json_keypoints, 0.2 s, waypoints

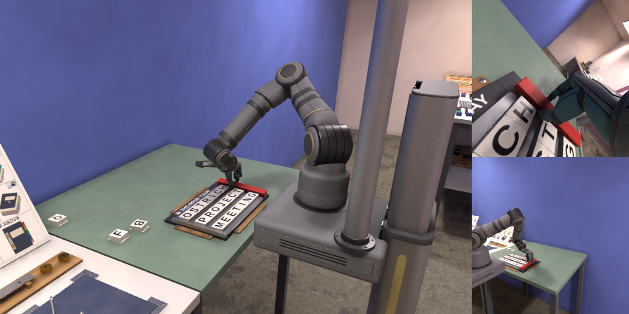R 389 -132 36, -3 -21 -98, 1 -98 21, 10, tips 13 22 104, 13 53 105, 6 36 56. Base. Camera -151 935 587, 42 -83 -35, -89 -46 3
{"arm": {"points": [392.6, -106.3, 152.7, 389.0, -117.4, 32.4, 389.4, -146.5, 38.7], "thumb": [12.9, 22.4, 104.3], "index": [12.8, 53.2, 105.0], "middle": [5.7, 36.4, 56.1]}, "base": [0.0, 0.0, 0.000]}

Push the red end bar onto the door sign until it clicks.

{"arm": {"points": [391.9, -101.1, 151.5, 388.2, -116.0, 32.1, 388.5, -135.6, 36.2], "thumb": [13.9, 33.4, 101.3], "index": [14.8, 42.1, 102.0], "middle": [5.7, 36.3, 54.0]}}
